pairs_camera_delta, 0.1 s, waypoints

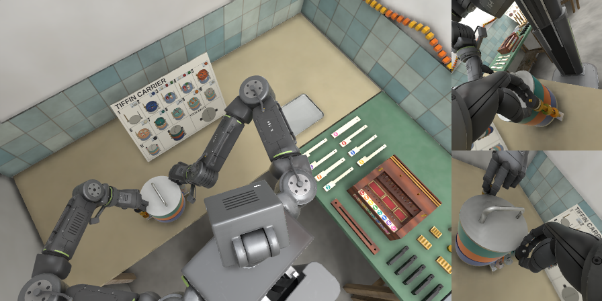R -165 109 1100, -3 36 93, -90 -41 13, 17, tips 9 24 104, 21 56 105, 4 53 104, -9 36 47, -18 35 43. L -307 199 1062, 3 37 93, -100 4 2, 14, tips 4 -27 102, 21 -56 105, 5 -52 104, -8 -36 47, -18 -35 43. Base. Camera 2026, 0 -37 -93

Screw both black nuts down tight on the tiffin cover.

R: position x=+0 y=+1 z=-1 rotation rx=+0.4 ry=+2.1 rz=+5.1 grip=-17 thumb thumb_x=+15 thumb_y=+23 thumb_z=-9 index index_x=-3 index_y=-13 index_z=-4 middle middle_x=+0 middle_y=-6 middle_z=-2 ring ring_x=+0 ring_y=+0 ring_z=+0 little little_x=+1 little_y=-1 little_z=+1 | L: position x=+2 y=+1 z=-1 rotation rx=+0.0 ry=+1.9 rz=+4.9 grip=-14 thumb thumb_x=+10 thumb_y=-20 thumb_z=-6 index index_x=-2 index_y=+13 index_z=-4 middle middle_x=+0 middle_y=+9 middle_z=-4 ring ring_x=+0 ring_y=+1 ring_z=+1 little little_x=+0 little_y=+0 little_z=+0 | base forward=+0 left=+0 turn_left=+0.0
